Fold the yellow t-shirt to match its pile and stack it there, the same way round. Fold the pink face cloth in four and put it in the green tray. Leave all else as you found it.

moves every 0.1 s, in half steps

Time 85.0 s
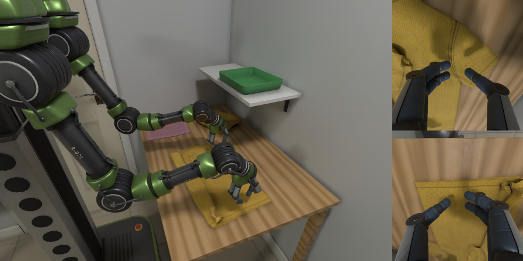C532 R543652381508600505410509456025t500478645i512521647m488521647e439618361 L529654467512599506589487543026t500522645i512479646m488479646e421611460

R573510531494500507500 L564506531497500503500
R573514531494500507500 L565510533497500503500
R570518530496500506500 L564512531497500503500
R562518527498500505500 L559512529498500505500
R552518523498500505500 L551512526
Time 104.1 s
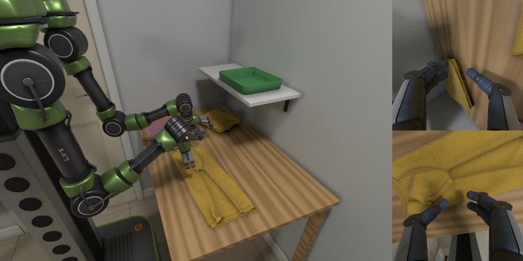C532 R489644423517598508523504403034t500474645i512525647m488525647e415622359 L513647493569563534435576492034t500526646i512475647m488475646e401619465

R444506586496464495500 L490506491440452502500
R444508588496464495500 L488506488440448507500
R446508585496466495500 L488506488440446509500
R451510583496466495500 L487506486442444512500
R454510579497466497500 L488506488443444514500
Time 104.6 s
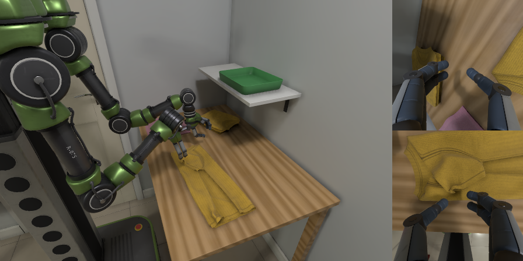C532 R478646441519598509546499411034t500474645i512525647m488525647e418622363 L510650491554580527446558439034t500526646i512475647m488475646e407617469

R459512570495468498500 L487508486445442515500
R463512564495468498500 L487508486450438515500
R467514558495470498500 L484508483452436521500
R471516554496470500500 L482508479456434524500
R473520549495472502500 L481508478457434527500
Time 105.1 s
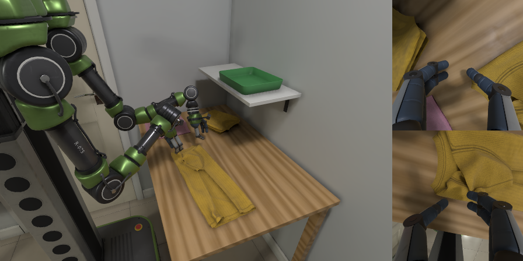C532 R471649454518598509565495424034t500474645i512525647m488525647e422621370 L507652487532593516476525406034t500526646i512475647m488475646e412615472

R478522545493474503500 L479510477461432530500
R480522539493476505500 L480510478467438530500
R486520532495480504500 L482508479473446529500
R488516523497484503500 L486508482480458524500
R491512515498488501500 L487504486486468519500
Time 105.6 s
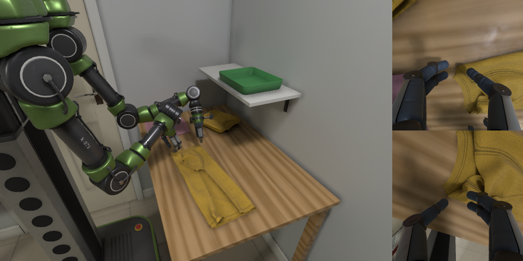C532 R468653462514599507576494435034t500474645i512525647m488525647e426619377 L503654483508600504513503401034t500526646i512475647m488475646e414614474

L492502491491480510500
hold
hold
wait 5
R501500497
hold
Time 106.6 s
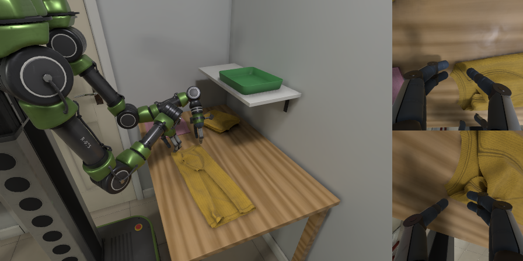C532 R468654462514599507577493437034t500474645i512525647m488525647e426619378 L502654482505600502519501402034t500526646i512475647m488475646e415614474

hold
hold
R497502499498500501500 L497502497t500499500i500501500
R497506499t500505499i500496499m500496499 L496506495498500501500t500496499i500503500m500503500
R498512501497500499500t500502500i500498500m500498500 L493514494496500502500t500499500i500501500m500502500
R500518500497500497500t500506498i500495499m500495499 L492518492495500502500m500501500
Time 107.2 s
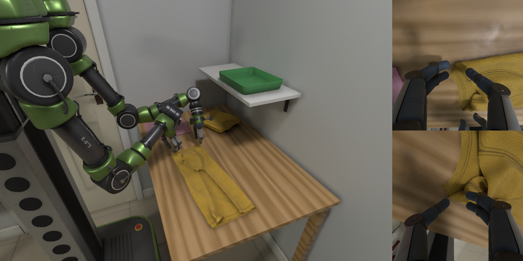C532 R468655462514599506577493437029t500476645i512523646m488523646e426619378 L502656482505600501519500402030t500524645i512477647m488477646e414614474

R500522500497500497500t500499500i500500501m500500501 L492522491493500503500
R500522500495500498500 L491522489492500501500
R498522501t500497501i500502500 L491522489492500501500
R498522501495500498500i500501500m500501500 L489522490494500501500
R498522501 L491522489494500501500
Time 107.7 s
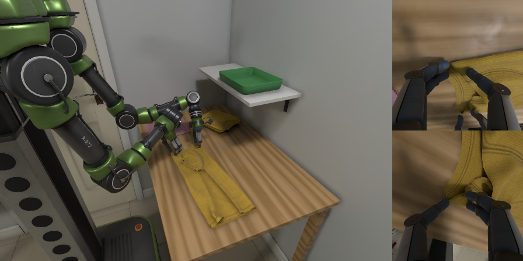C532 R468660463516599503577490437031t500475645i512523647m488523647e426619378 L500661480503600495519495402031t500524646i512476647m488477646e413614474

R500522500497500497500 L492522491494500501500
R500518500497500497500 L492518492494500501500
R500514500 L493514494495500502500
hold
L498502496498500501500
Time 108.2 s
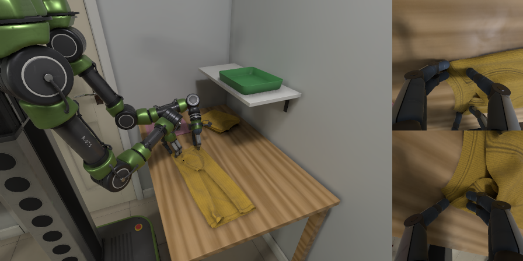C532 R468663463517599501577487437031t500475645i512524647m488524647e426619379 L499664478502600492519491402031t500524646i512476647m488477646e412615474

L498502496
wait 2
R501504497t500504500i500495500m500495500 L498504496t500495500i500505500m500504501
R503504497 L499504494
R504504494t500504500i500494500m500495500 L499504492t500495500i500505500
R504504494t500504501i500494500m500494500 L499504492t500494500i500505500m500504500
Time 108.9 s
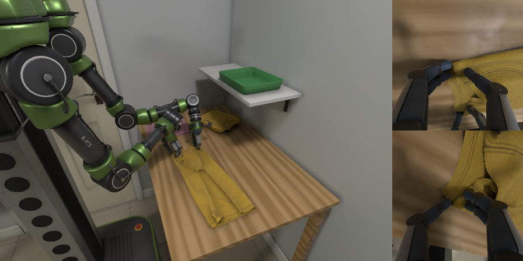C532 R468664463517599501577487437023t500479645i512518647m488520647e427619379 L499664478502600491519491402022t500520646i512481647m488481646e412614474

R504504494t500504501i500494500m500494500 L499504492t500494500i500505500m500504500
R504504494t500504501i500494500m500494500 L500504491t500494500i500506500m500504501
R504504494t500506500i500494500m500494500 Lt500494500i500506500m500504501
R504504494t500506500i500494500m500494500 L499504494t500494499i500506499m500505500
R504504494t500506499i500494499m500493499 L499506494t500494500i500506500m500505500
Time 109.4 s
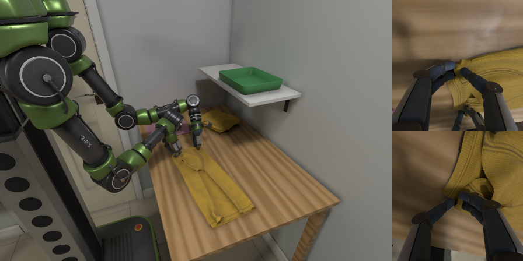C532 R470664462517599501577487437008t500486646i512510647m488513647e427619379 L500664476502600491519491402009t500513646i512488647m488487647e412615473

R504504494t500506499i500494499m500493499 L499506492t500499500i500506500m500506500
R504504494t500506500i500494500 Li500506500
Rt500505500i500495500m500494500 L499506494i500508499m500506500
R500504496t500506500i500495500m500500499 Li500509498m500506499
Rt500507499i500495499m500500499 Li500509498m500507499
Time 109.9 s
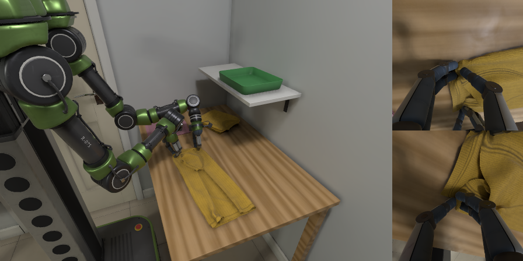C532 R470663461517598501577487437000t500491647i512505648m488510647e427619379 L500664476503600491519491402004t500513646i512492648m488492647e412615473

Rt500509496i500493497m500493498 Lm500507499
Rt500523486i500481490m500480492 Li500503498
Rt500535474i500470481m500470484 Lt500497499i500505498m500502499
Rt500537470i500468478m500468481 Lt500483492i500516492m500512493
Rt500535473 Lt500470482i500527485m500523486
